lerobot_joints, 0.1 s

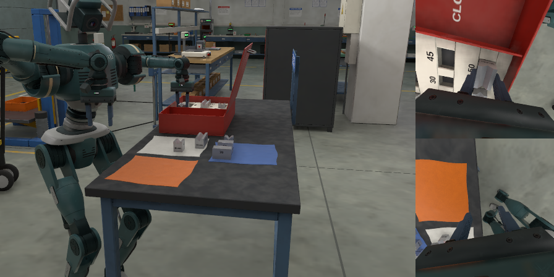R joints 122 47 -112 127 -72 79 -56, 344 -162 161, 0 0 -100, -76 -65 0, 59. L joints 93 142 -93 135 87 -90 -68, 115 494 89, 1 0 -100, -87 -49 -1, 36. Torso joints 384. Base. Camera 1499 -964 503, -62 74 -28, 77 64 1
{"right_j1.pos": 121.8, "right_j2.pos": 46.6, "right_j3.pos": -112.5, "right_j4.pos": 126.9, "right_j5.pos": -71.6, "right_j6.pos": 78.8, "right_j7.pos": -56.0, "right_grip.pos": 54, "left_j1.pos": 93.0, "left_j2.pos": 142.0, "left_j3.pos": -93.5, "left_j4.pos": 134.7, "left_j5.pos": 87.1, "left_j6.pos": -90.1, "left_j7.pos": -67.6, "left_grip.pos": 32, "t1.pos": 383.7, "forward.pos": 0.0, "left.pos": 0.0, "turn_left.pos": 0.0}

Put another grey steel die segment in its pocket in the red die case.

{"right_j1.pos": 121.8, "right_j2.pos": 46.7, "right_j3.pos": -112.5, "right_j4.pos": 127.0, "right_j5.pos": -71.6, "right_j6.pos": 78.8, "right_j7.pos": -56.1, "right_grip.pos": 54, "left_j1.pos": 92.9, "left_j2.pos": 142.0, "left_j3.pos": -93.8, "left_j4.pos": 134.8, "left_j5.pos": 86.8, "left_j6.pos": -89.8, "left_j7.pos": -67.6, "left_grip.pos": 0, "t1.pos": 383.9, "forward.pos": 0.1, "left.pos": 0.1, "turn_left.pos": 0.0}
